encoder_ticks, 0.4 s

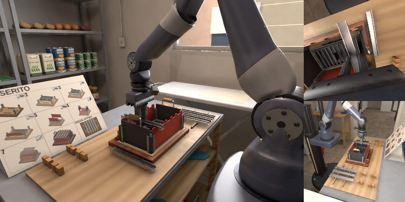R joints 5 36 91 0 53 -5, 497 -41 132, 0 0 -100, 0 100 0, 22. Torso joints 535. Base. Camera 77 462 427, 56 -77 -31, -81 -59 -1
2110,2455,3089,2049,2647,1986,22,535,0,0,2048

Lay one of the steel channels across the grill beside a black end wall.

2110,2455,3090,2049,2647,1985,37,535,0,0,2048
